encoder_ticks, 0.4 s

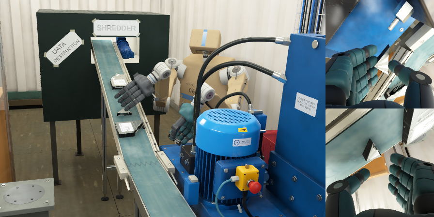R joints 69 -3 90 -47 -114 -34, 719 -208 211, 52 -59 -62, 84 48 25, 48, tips 0 -39 181, 43 35 184, 14 35 184, -14 35 184, -43 35 184. L joints 67 22 72 -134 106 15, 738 128 89, 21 -43 -88, 96 -10 28, 26, tips 0 35 180, 43 -17 183, 14 -17 183, -14 -17 183, -43 -17 183. Torso joints 245. Camera 2260 835 742, -85 -44 -29, -47 88 3
2836,2017,3072,1518,755,1664,48,0,-39,181,43,35,184,14,35,184,-14,35,184,-43,35,184,2814,2295,2864,528,3258,2223,26,0,35,180,43,-17,183,14,-17,183,-14,-17,183,-43,-17,183,245

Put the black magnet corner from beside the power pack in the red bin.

2836,2017,3072,1518,756,1664,48,0,-38,181,43,36,184,14,35,184,-14,36,184,-43,35,184,2778,2387,2980,630,3258,2092,11,0,24,177,43,-12,182,14,-12,182,-14,-12,182,-43,-12,182,245
